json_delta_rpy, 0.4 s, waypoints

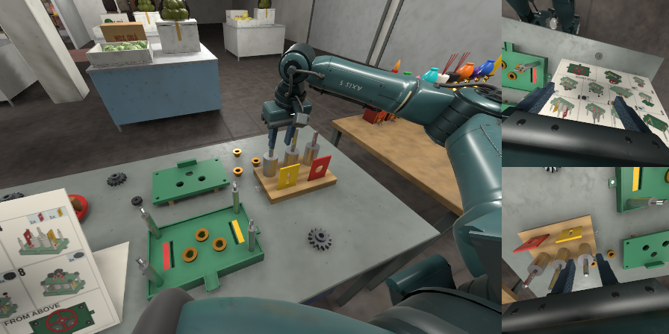R 502 -265 1010, 14 0 -99, -1 100 0, 39. L 300 302 1070, 0 1 -100, 0 100 1, 110. Base. Head -21 41. Camera 108 -29 1315, 70 -26 -66, -35 -94 0

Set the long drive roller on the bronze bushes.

{"right": {"position": {"x": 61.5, "y": -93.6, "z": 45.8}, "rotation": {"roll": 0.0, "pitch": 0.0, "yaw": -0.1}}, "left": {"position": {"x": 0.1, "y": -0.1, "z": 0.0}}, "base": {"forward": 0.1, "left": -0.2, "turn_left": 0.0}}
